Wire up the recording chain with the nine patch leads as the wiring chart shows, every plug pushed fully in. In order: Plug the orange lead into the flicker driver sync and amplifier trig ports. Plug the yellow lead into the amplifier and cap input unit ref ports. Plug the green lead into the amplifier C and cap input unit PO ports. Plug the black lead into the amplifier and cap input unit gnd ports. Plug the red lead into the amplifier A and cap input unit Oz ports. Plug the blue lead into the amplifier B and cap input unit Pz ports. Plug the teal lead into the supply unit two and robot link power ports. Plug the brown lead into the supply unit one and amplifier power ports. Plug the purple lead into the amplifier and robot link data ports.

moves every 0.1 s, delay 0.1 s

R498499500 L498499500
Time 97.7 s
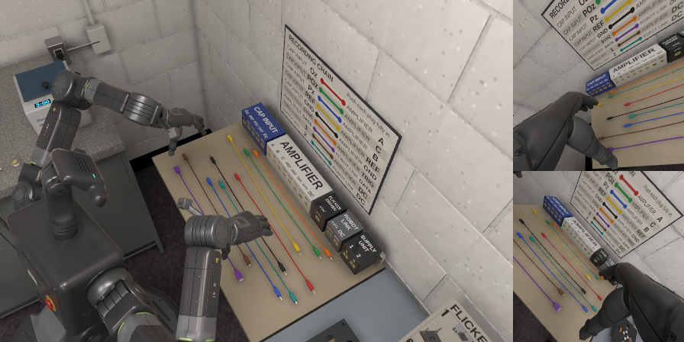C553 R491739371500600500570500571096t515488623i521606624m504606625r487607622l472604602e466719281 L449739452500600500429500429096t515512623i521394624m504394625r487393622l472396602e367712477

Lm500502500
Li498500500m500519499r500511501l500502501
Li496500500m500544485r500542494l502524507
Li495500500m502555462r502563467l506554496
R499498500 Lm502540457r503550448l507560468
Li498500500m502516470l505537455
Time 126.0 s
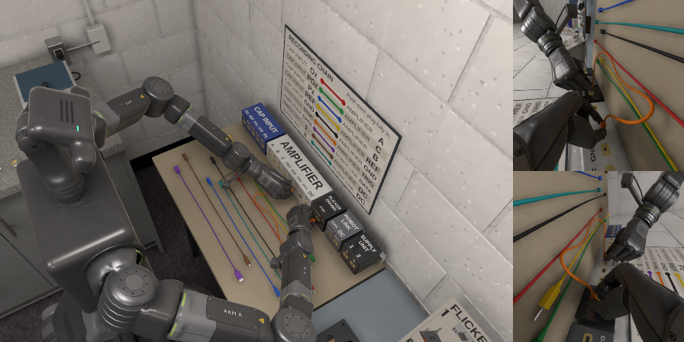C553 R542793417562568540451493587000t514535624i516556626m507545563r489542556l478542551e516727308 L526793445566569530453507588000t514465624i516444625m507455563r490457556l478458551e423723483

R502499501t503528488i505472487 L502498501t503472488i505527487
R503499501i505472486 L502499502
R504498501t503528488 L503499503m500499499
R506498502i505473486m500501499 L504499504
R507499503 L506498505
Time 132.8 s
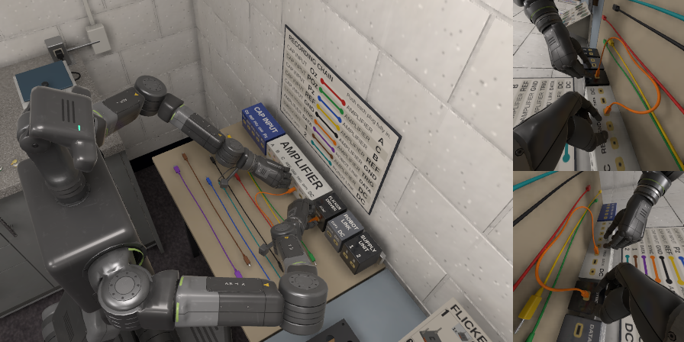C553 R543787415570568522477491597010t515529624i515564626m506544574r490540566l479539559e522706320 L521787454556569546431508572010t515471625i515435625m506456574r490460566l479461560e417725485

R492497493500520500500e499507508 L477497529500481500500
R491500492500520501500 L474499530500480501500
R491499493499520500500 L473498532500480500500
R492499492499520500500 L472499533500480500500
R492499492500519500500 L472499535500481500500
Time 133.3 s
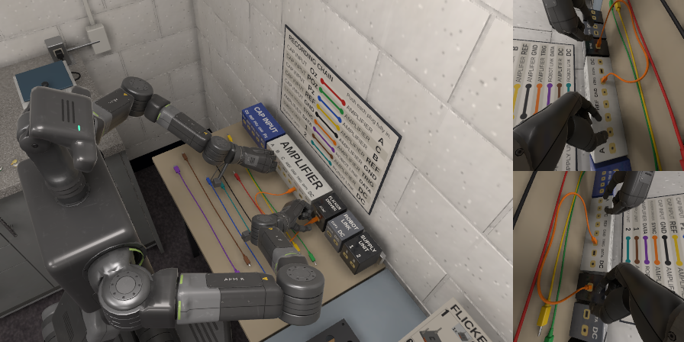C553 R539786411572569497512492599010t514529624i515564626m506544574r490540566l479539559e521709325 L508786470537569561411508545010t515471625i515436625m506456574r490460566l479461560e405728488

R492499491500520500500 L471500535500481500500
R492499491500520500500e496509518 L471499535501480500500e483497504
R492499492500520500500e495508519 L472499534500480501500
R493499492500520500500e495509518 L473498534500480501500
R493499491500520501500e494511516 L474499532500481500500
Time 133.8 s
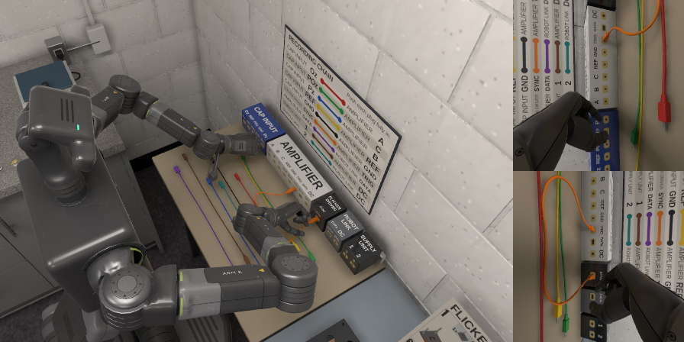C553 R535786406566570473545492589010t514529624i515564626m506544574r490540566l479539559e519713333 L493786489514570570401508513010t515471625i515436625m506456574r490460566l479461560e396728490

R493499492500519501500e494511516 L475499530500481500500
R494501492500520500500e492513517 L477501529500480500500
R494506493500520500500e491515517 L479505527500480501500
R496510494500520500500e489516518 L481509525500480501500
R497514494500519500500 L484514521500481500500
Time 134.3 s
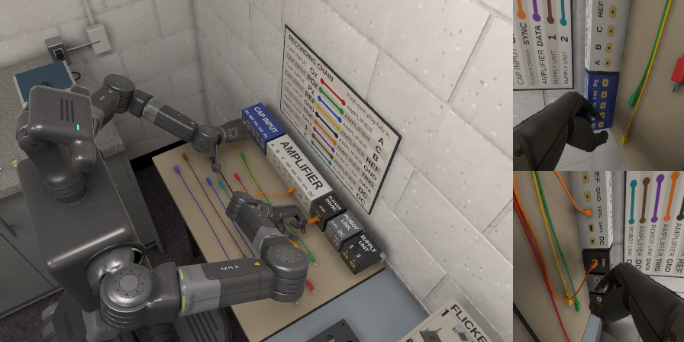C553 R532787402554570454570492571010t514529624i515564626m506544574r490540566l479539559e516720341 L481788503493570571402508482010t515471625i515436625m506456574r490460566l479461560e392727491

R497517495500518500500 L489517515501482500500
R498516497500516500500 L493516509501484500500
R499512498500511501500 L496511504500489501500
R500507499500507500500 L498506502500494500500
hold
